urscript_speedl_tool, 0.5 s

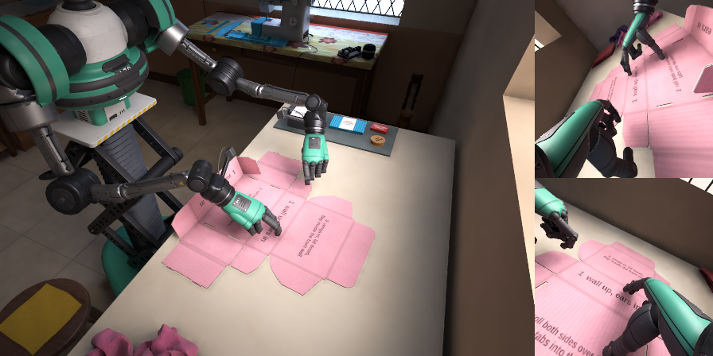R -26 680 585, 15 96 22, 90 -4 -42, 96, tips 16 -11 123, 24 104 125, 7 107 124, -10 40 66, -21 39 59. L 120 670 756, -2 100 -8, 7 8 99, 30, tips 16 -16 107, 16 -78 108, 6 -44 74, -10 -40 66, -22 -39 60. Base. Camera 697, 0 66 75, 100 0 0

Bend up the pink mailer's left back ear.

speedl(in_tool([0.000, 0.000, 0.000, 0.00, 0.00, 0.00]), a=5) # right
rq_move(24) # right
set_thumb([-0.001, 0.008, 0.002]) # right
set_index([0.000, 0.000, 0.000]) # right
set_middle([-0.001, -0.005, 0.001]) # right
set_ring([0.000, 0.000, 0.000]) # right
set_little([0.000, 0.000, 0.000]) # right
speedl(in_tool([0.001, 0.000, 0.063, 0.01, -0.01, 0.01]), a=5) # left
rq_move(175) # left
set_thumb([0.000, 0.000, 0.000]) # left
set_index([0.000, 0.000, 0.000]) # left
set_middle([0.000, 0.000, 0.000]) # left
set_ring([0.000, 0.000, 0.000]) # left
set_little([0.000, 0.000, 0.000]) # left
set_base([0.000, 0.000, 0.000])
